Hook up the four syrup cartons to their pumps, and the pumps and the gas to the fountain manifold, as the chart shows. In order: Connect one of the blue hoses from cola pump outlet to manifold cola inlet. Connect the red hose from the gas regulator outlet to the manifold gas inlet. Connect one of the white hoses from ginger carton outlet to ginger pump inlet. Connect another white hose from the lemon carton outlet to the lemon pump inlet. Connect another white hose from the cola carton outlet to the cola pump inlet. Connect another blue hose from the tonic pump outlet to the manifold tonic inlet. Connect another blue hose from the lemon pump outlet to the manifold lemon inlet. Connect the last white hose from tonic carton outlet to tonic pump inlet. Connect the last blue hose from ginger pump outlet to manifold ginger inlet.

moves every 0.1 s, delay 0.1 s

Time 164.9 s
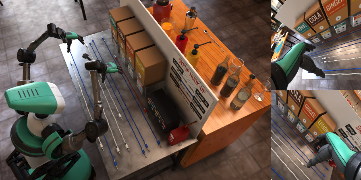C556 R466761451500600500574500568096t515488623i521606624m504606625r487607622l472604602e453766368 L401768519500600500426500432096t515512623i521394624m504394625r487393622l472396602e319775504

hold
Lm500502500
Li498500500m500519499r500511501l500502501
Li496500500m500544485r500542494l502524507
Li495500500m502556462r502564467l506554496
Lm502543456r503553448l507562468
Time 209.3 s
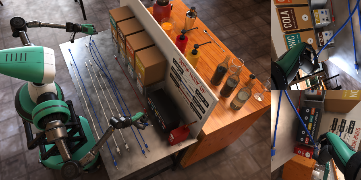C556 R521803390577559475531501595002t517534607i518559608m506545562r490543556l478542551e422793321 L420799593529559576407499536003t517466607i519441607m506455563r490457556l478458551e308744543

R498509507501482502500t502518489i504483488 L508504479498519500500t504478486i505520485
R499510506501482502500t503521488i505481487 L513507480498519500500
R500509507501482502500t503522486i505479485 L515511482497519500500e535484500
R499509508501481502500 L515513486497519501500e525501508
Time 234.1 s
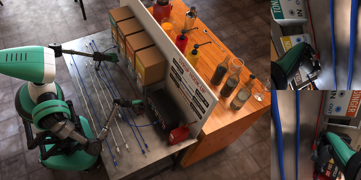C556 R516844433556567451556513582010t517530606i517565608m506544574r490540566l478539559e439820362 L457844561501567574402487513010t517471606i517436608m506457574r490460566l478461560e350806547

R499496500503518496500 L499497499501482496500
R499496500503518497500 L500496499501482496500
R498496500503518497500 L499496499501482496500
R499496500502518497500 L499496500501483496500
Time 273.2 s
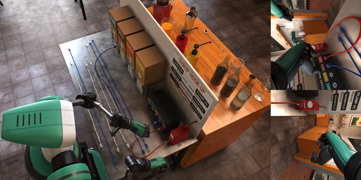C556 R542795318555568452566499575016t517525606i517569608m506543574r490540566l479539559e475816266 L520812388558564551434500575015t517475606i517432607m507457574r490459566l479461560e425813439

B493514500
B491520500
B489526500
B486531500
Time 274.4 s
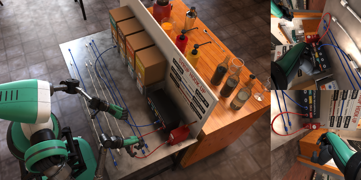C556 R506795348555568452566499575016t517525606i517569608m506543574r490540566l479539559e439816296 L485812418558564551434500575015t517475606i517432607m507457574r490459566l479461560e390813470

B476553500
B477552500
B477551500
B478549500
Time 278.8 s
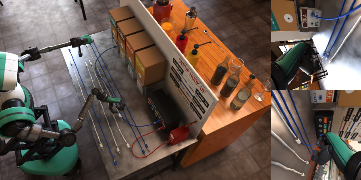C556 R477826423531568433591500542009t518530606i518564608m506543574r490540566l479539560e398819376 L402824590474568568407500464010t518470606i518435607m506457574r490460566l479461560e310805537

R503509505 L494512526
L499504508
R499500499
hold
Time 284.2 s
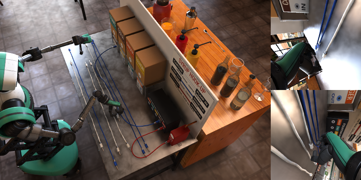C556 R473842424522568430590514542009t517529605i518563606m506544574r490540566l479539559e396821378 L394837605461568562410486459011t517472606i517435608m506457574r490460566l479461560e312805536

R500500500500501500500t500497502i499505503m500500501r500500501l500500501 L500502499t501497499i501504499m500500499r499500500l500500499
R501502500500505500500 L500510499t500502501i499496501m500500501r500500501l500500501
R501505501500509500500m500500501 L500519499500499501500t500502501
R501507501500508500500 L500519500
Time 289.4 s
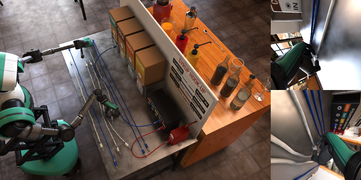C556 R463847422499567426598515512010t517529607i518564608m506543574r490540566l478539559e394822385 L395846604461568563410488458010t517471607i517435608m506457574r490460566l479461560e313808534

R501508502
hold
Li499495503
hold
Rt500503500i500499502 Lt500497500i500501502
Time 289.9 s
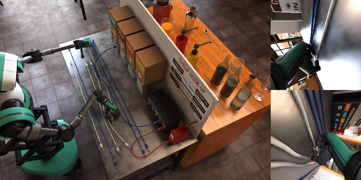C556 R464847421500568426598513512009t517529607i518563606m506543574r490540566l478539559e393822385 L395846604461568563410488458010t517471607i517434608m506457574r490460566l479461560e313808534

Rt500505500i500497502 Lt500495500i501505500
Ri500496501 Li501506500
Rt500504500i500496501 Li501506500
Rt500501500i500495501 Li501506500
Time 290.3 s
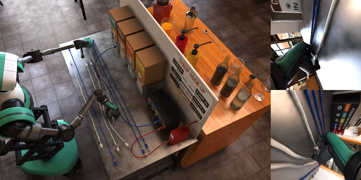C556 R464847422500568426598513512004t517533607i518562608m506543574r490540566l478539559e393822385 L395846604461568563410488458005t517467607i518437608m506457574r490460566l479461560e314808534

Rt501501498i501497499 Lt500499500
Rt501510494i502489494m500500497r500500498l501500498 Lt501500498i501504498l500500499
Rt503518489i504482488r500500497 Lt501491494i502512493m500500497r500500498l500500498
Rt502520487i504481487m500500497l501501497 Lt502483489i504518488r500500497l501500497
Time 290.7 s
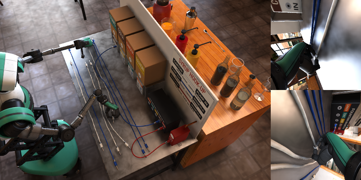C556 R464847422500568426598513512003t518534606i518560607m506544573r490540565l479539558e394822385 L395847604461568563410488458003t518466606i518439608m506457574r490460566l479461560e314808534

Rt503521487i505479487m500500497r500500497 Lt502480488i504520488m500500497
Rm500500497r500500497l501500498 Lt502480488m500500497r500500497l501499497
Rm500500497l500500498 Li504520489m500500497r500500497
Rm500500497r500500497l500500498 Lt502479487m500500497l500500498
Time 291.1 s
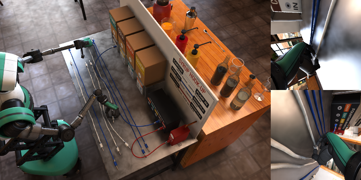C556 R464847422500568426598513512003t518534606i518561607m506544570r490540562l479540556e394822385 L395847604461568563410488458002t518465606i518440607m506457571r491460563l479461557e314808534

Li504520488m500500497r500500497l500500498
Rm500500497r500501497l500501498
R501501501500500500500 Lm500500497r499500497l500499498
Rm500500497r500501498l500501498
Lm500500497r500499498l500499498
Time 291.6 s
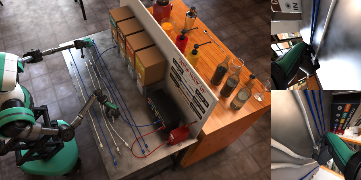C556 R464847422500568426598513512003t518534607i518560608m507544565r490541558l479541553e394822385 L395847604461568562410487458002t518465606i518440607m506457566r491460559l479460554e314808534

Rm500501498r500501498
R501500501
Lm500499499r499499499l500499499
Rt501522485r499502499l500501499
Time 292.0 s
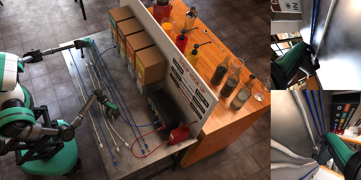C556 R464847422500568426598513512003t519534607i518559607m507544563r490542556l478541552e394822385 L395847604461568562410487458002t518465606i518440607m506457564r491459557l479459552e314808534

hold
R501500501 Lm500499500r500498499
hold
hold
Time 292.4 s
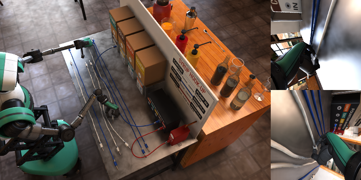C556 R464847422500568426598513512003t520534607i518559607m506545563r490543556l478542551e394822385 L395847604461568562410487458003t518465606i518440607m506455563r490458556l478458551e314808534

hold
hold
R500501501t500513492i503488493
Rt500501499i500499499
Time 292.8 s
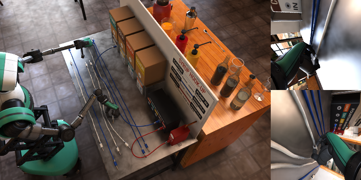C556 R465847422500568426598513512003t520534607i518559608m506545563r490543556l478542551e394822385 L395847604461568562410487458003t518465606i518440607m506455563r490457556l478458551e314808534

Rt500499500i499501500
Rt500498500i498502500
Rt500497500i499502500
Rt500497500i499503500
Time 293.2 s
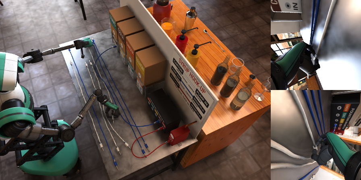C556 R464847422500568426598513512005t519533607i519561608m506545563r490543556l478542551e394822385 L395847604461568562410487458003t518465606i518440607m506455563r490457556l478458551e314808534

Rt499492500i498508500m500499504r500499502l500499501
Rt498492501i498509500m500500506r500498506l501498505
Ri499506500m500500506r500498504l500498504
Rt499498499i500503500m500500506r500497504l501498504
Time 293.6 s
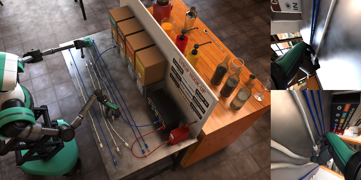C556 R464847422500568426598513512017t518525607i517569608m507544567r490542559l478540554e394822385 L395847604461568562410487458003t518465606i518440607m506455563r490457556l478458551e314808534

Rt499500499m500499505r500498504l501499504
Rm500499504
R500499501
R498497501499500501500m500500501r500500502l500500502
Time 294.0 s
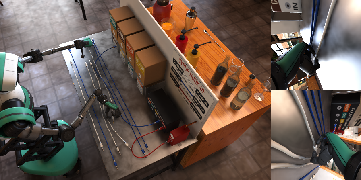C556 R464847422500568426598513512018t517524607i517570608m506543573r490539564l479539558e394822385 L395847604461568562410487458003t518465606i518440607m506455563r490457556l478458551e314808534

R497495501t500505500i500495500r500501502
R499492502500500501500
R500491501i500495500
R501492501m500500501
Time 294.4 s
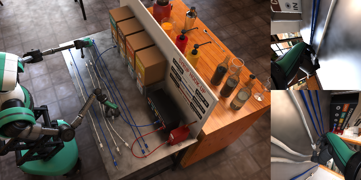C556 R464844422499568426598514512012t517528607i517566608m506543574r490540566l479539560e394822385 L395847604461568562410487458003t518465606i518440607m506455563r490457556l478458551e314808534

R501493501t500498500
R501494502t500503498i501494498m500500499r500500499l500500499
R500496502t500501500i500499500m500501500r500500501l501500500
R500498501t501504498i501496498m500500499r500500499l500500499
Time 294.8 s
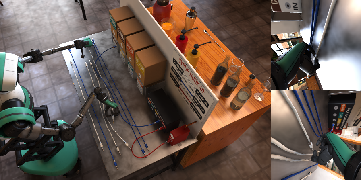C556 R464841422499568426598514512008t517529606i518562607m507543574r490540565l478539559e395821385 L395847604461568562410487458003t518465606i518440607m506455563r490457556l478458551e314808534

Rt500499501i499503501m500500501r500500501l500500501
hold
hold
Ri500501500
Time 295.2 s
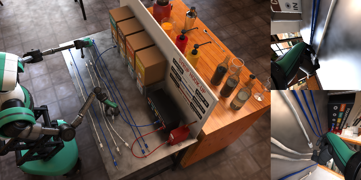C556 R464841422499568426598514512009t517529606i518564608m507543574r490540566l478539560e395821385 L395847604461568562410487458003t518465606i518440607m506455563r490457556l478458551e314808534

hold
R500500501
hold
Lt502479485i504520488
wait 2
R502504502
R504507503
R504509503
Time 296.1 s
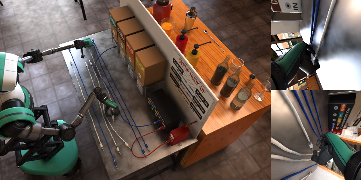C556 R464842422499567426598514512010t517529607i518565608m507543574r490540566l478539560e395821385 L395847604461568562410487458003t518465606i518440607m506455563r490457556l478458551e314808534

R502510502
R501511501
R501511501
R500511502
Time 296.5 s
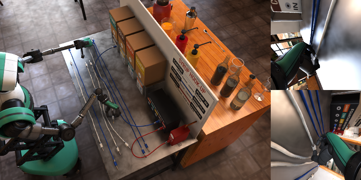C556 R465846422499567426598514512010t517529607i518565608m507543574r490540566l478539560e394821386 L395847604461568562410487458003t518465606i518440607m506455563r490457556l478458551e314808534

R500510502
R500507501500500500500
hold
R500507501i500501502
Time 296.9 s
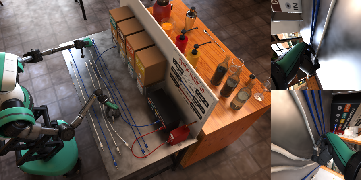C556 R465847422500568426598513512009t517529607i518564607m507543574r490540566l478539560e394822386 L395847604461568562410488458002t518465606i518440607m506455563r490457556l478458551e314808534

hold
Rt500503500i500499502
Rt500505500i500496501
hold
Rt500504500i500496501
Ri500495501
